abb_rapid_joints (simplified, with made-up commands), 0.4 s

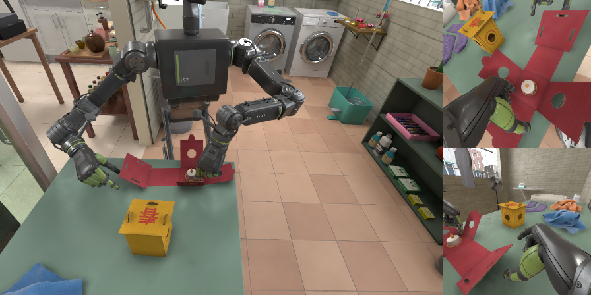R joints -8 47 19 109 90 -57 1, 441 -323 49, 16 65 -74, 97 5 26, 52, tips 15 1 124, 15 92 125, 6 43 74, -10 40 66, -21 39 60. L joints 74 20 -79 93 74 -74 31, 445 -33 29, -33 7 -94, -68 67 29, 52, tips 15 -1 125, 14 -92 125, 6 -44 75, -10 -40 66, -21 -39 60. Torso joints 333. Base. Camera 1010 -164 619, -73 24 -64, 26 96 6
T_ROB_R: MoveAbsJ [-8.0,46.8,19.2,108.8,89.5,-56.9,1.4], v10, fine, tool0;
T_ROB_R: g_MoveTo 51.7;
T_ROB_R: Set_thumb [14.9,1.1,124.4];
T_ROB_R: Set_index [14.8,92.1,125.1];
T_ROB_R: Set_middle [6.1,43.4,74.2];
T_ROB_R: Set_ring [-9.8,40.2,66.3];
T_ROB_R: Set_little [-21.4,39.1,59.9];
T_ROB_L: MoveAbsJ [74.2,19.6,-78.6,93.0,73.9,-74.1,31.3], v10, fine, tool0;
T_ROB_L: g_MoveTo 52.0;
T_ROB_L: Set_thumb [15.1,-1.0,124.6];
T_ROB_L: Set_index [14.4,-92.4,125.5];
T_ROB_L: Set_middle [6.1,-43.5,74.7];
T_ROB_L: Set_ring [-9.8,-40.1,66.5];
T_ROB_L: Set_little [-21.3,-39.4,60.0];
Set_torso [333.0];
Set_base [0.0,0.0,0.0];

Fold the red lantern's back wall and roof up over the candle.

T_ROB_R: MoveAbsJ [-12.0,39.4,22.7,108.9,91.7,-52.5,7.2], v80, fine, tool0;
T_ROB_R: g_MoveTo 51.8;
T_ROB_R: Set_thumb [14.7,1.0,124.3];
T_ROB_R: Set_index [14.7,92.3,125.1];
T_ROB_R: Set_middle [6.1,43.4,74.3];
T_ROB_R: Set_ring [-9.9,40.3,66.4];
T_ROB_R: Set_little [-21.1,39.1,59.1];
T_ROB_L: MoveAbsJ [74.0,19.3,-78.9,92.5,74.2,-74.6,31.2], v10, fine, tool0;
T_ROB_L: g_MoveTo 52.2;
T_ROB_L: Set_thumb [15.4,-1.0,124.5];
T_ROB_L: Set_index [15.4,-92.4,125.5];
T_ROB_L: Set_middle [6.2,-43.5,74.8];
T_ROB_L: Set_ring [-9.9,-40.6,66.2];
T_ROB_L: Set_little [-21.0,-39.5,60.0];
Set_base [0.1,0.0,0.0];
